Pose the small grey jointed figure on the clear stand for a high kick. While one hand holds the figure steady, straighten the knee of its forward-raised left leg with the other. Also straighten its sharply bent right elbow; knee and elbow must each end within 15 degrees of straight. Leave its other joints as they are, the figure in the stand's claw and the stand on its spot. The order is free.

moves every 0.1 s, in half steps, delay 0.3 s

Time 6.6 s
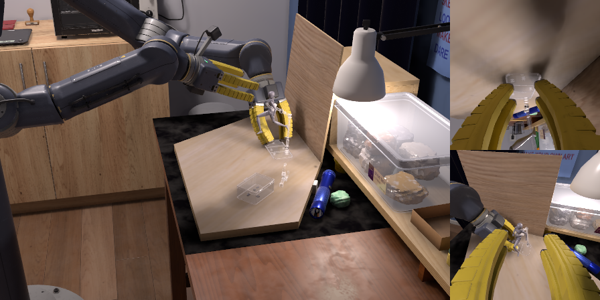C527 R511618564580541543544509410056e383612515 L534667589522582447592500539033e446618663

L497490502500500500500
L493470511499500498500
L491450520495500496500
L490436522488502488500
L491432520484504481523
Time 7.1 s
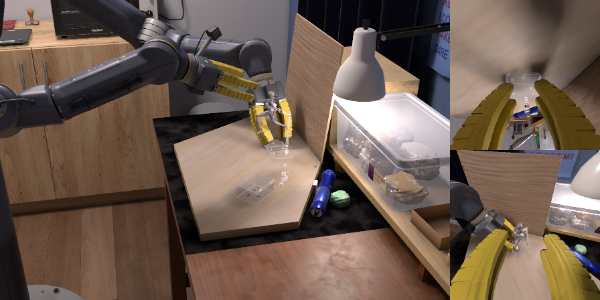C527 R511618564580541543544509410056e383612515 L533666589523582447592500539033e445617665

L490438511479506477500
L495448503477506474500
L498454497476504472500
L498454497476504472500
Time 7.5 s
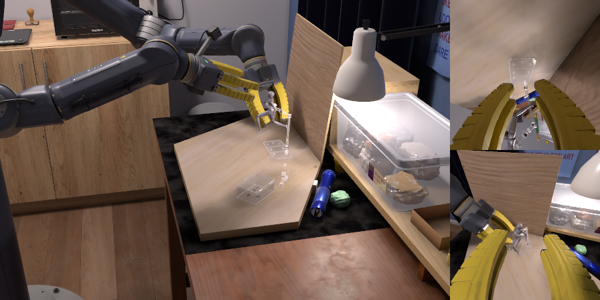C527 R511618564580541543544509411056e383612515 L531651594531573439592492538038e441619676

L497454495476506472500
L497454495474506472500
L498454497474504472500
L498456497476504472500
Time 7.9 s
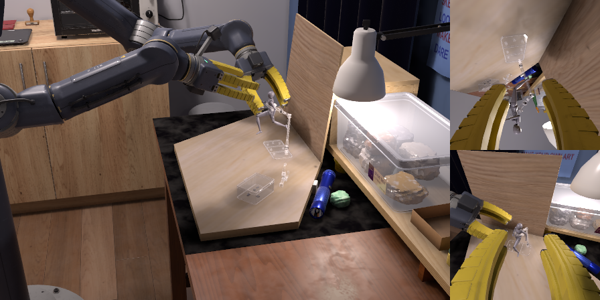C527 R511618564580541543544509411056e383612515 L530642593541557428591481537057e433625680

L502462492481502476500
L504474488484502481500
L506486487488502488500
L506496487
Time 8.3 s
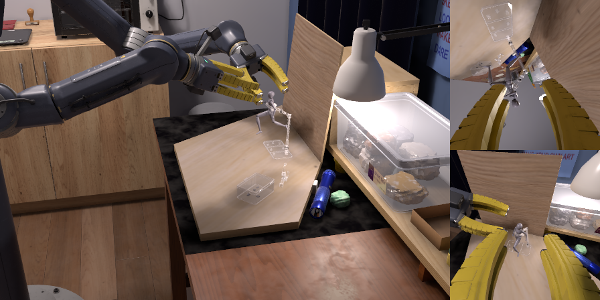C527 R511618564580541543544509411056e383612515 L530632593547535419587470538057e427631678

hold
hold
hold
hold
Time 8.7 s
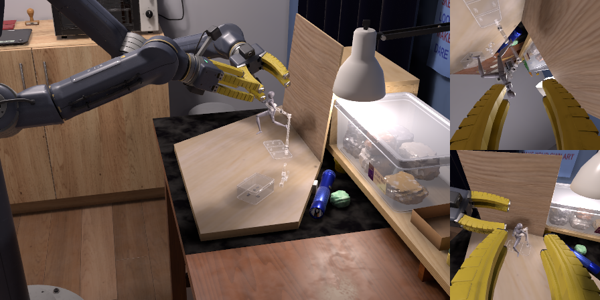C527 R511618564580541543544509410056e383612515 L531629590549526417586466539057e427632675

L504504495
L507506491501500502500
L510508482502502503500
L511510479505502504500
L510512482505504501500
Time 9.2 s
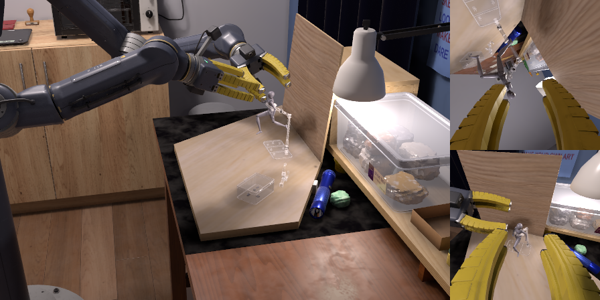C527 R511618564580541543544509410056e383612515 L532630589549527417586466539057e427632674

L507508489508508493500
L504502491511514484500
L501496490516518476500
L497494490520520474500
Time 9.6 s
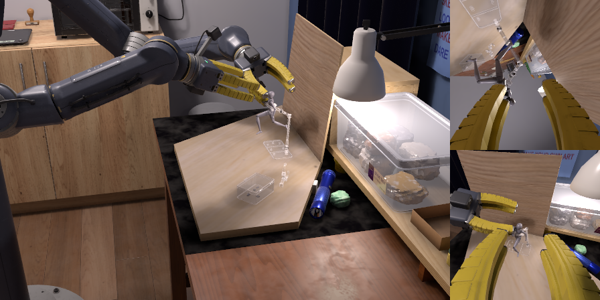C527 R511618564580541543544509410056e383612515 L534632585546530416587466536057e431630672

L498494492520522474500
L498492492518520473500
L495494491518520473500
L495494491518520473500
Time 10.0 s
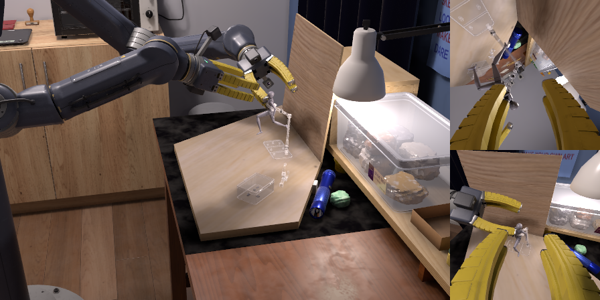C527 R511618564580541543544509410056e383612515 L534631583539533414582446516057e435625673

L495496491518518473500
L492498491520518472500e511488503
L493496492520518472500
L493496492518516473500
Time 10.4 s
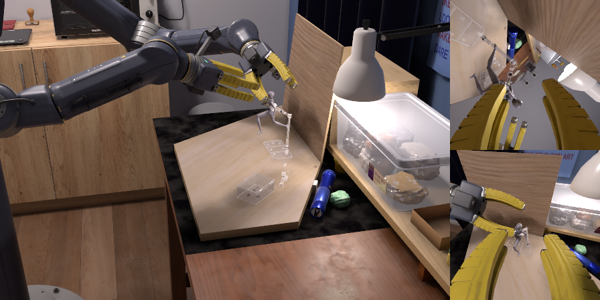C527 R511618564580541543544509410056e383612515 L533630582535537414572430499057e439621675

L493498492517516471500
L492498491517516471500
L493498492518514473500
L492500495515512475500
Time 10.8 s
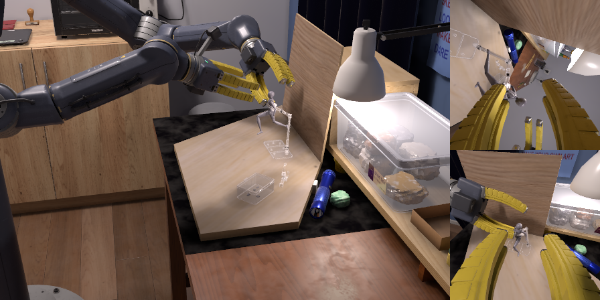C527 R511618564580541543544509410056e383612515 L531629580532542415554418480057e441618676

L492502495513512476500
L493502497512512477500
L493500497512512477500
L493502497512510477500
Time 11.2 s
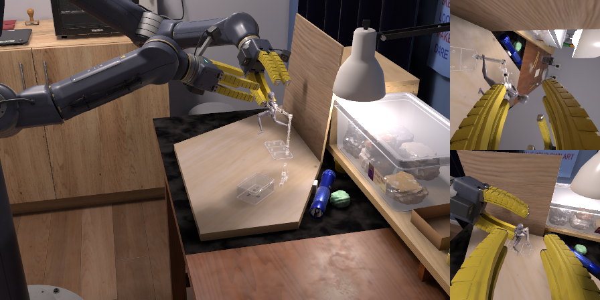C527 R511618564580541543544509410056e383612515 L530629578533546417534413465057e442616678

L493502497511510475500
L493504497511510475500
L495502499509510476500
L495502499509510476500
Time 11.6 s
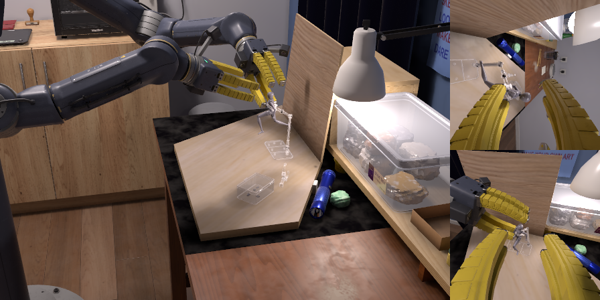C527 R511618564580541543544509410056e383612515 L528629578534547419515412455057e442615680

L493504500509510476500
L493504500507510477500
L495504499507510477500
L495504499507510477500
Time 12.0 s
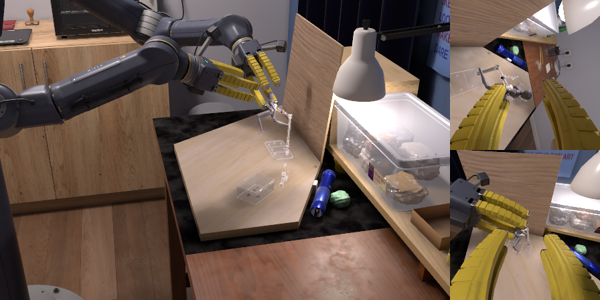C527 R511618564580541543544509410056e383612515 L527630577537546420495415448057e441615682

L493504500507510477500
L493504500507512477500
L495504499509512476500
L496504500509510476500
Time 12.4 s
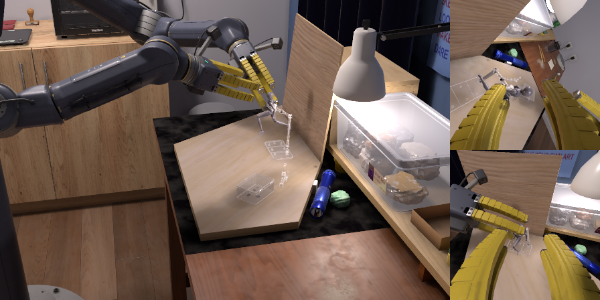C527 R511618564580541543544509410056e383612515 L526631577539544419474421444057e440615684

L496506500507510477500
L497506502507510477500
L497506502507510477500
L494504501506512475500
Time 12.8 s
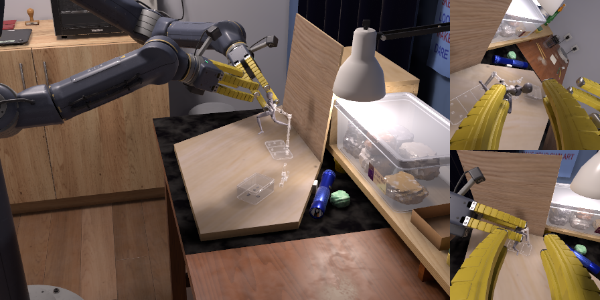C527 R511618564580541543544509410056e383612515 L524632577540542419457431443057e440615685

L496506500507512477500
L497508502507510477500
L497506502507510477500
L497504502506508483500
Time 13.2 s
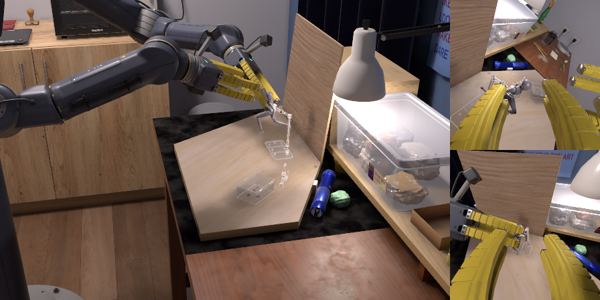C527 R511618564580541543544509410056e383612515 L523633577541539418441443443057e439615687

L500502500503506486500
hold
hold
hold
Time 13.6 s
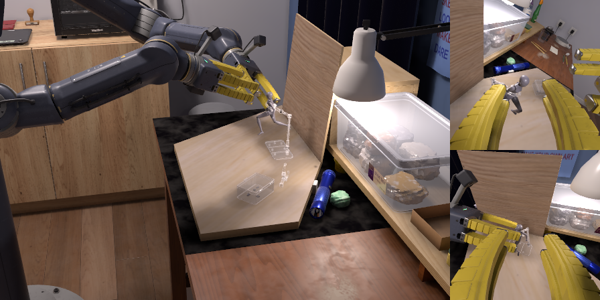C527 R511618564580541543544509410056e383612515 L523634578541538417431453445057e438615688

L502498499498496508500
L501494502496494516500
L497490511494492517500
L493488523494494517500
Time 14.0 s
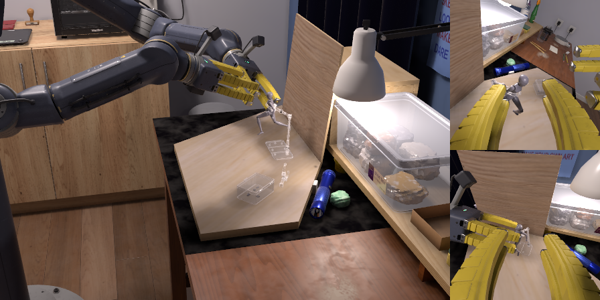C527 R511618564580541543544509410056e383612515 L523634578541537417430454445057e438615688

R505502504501502502500 L489496525491496517500
R511504510501506502472 L489508521489498516483
R520508521503512501500e509498527 L491524512482498520500
R526512531505518501500e514494536 L494530506477498523500
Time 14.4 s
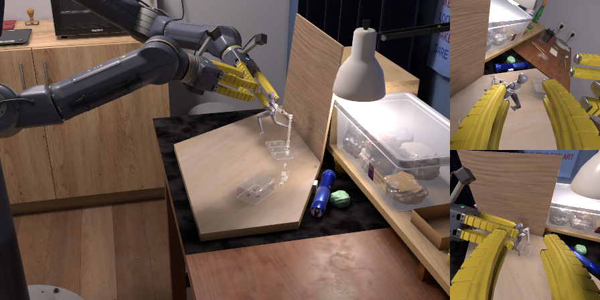C527 R512618564580541543543510410056e383612515 L522632581540539417440442445057e437614691

R532514534505520501500e518490545 L495536503476498526500
R532512534503520501500e521488546 L495534503476498526500
R525508527503516501500e519480524 L495534503476496526500
R515506517502512499500e516474500 L495536503476496526500
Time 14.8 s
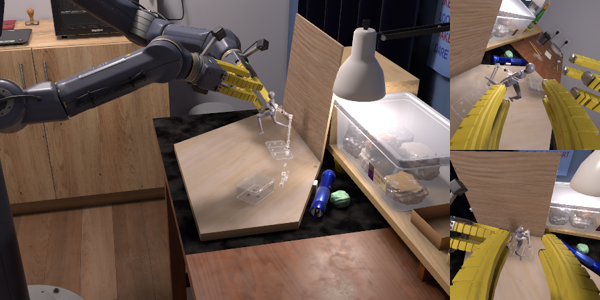C527 R516620569584541536534512407038e386611523 L520637583536533413450427452048e433620690

R506504506e509482492 L495534503476498526500
L495534503476498526500
L495534503476498526500
L495534503478498525500
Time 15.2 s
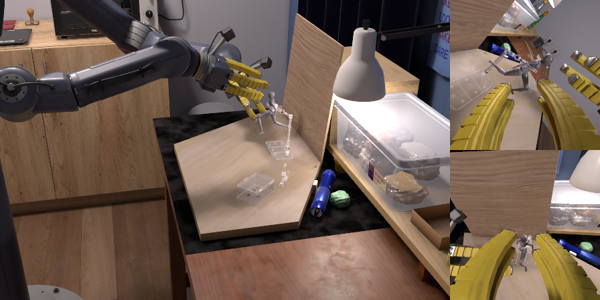C527 R521622574587540528525514404029e390607525 L519645584532523408467412466041e428627684

L496532505478496525500
L496530505479496524500
L497522502484498516500
L498514501490500511500
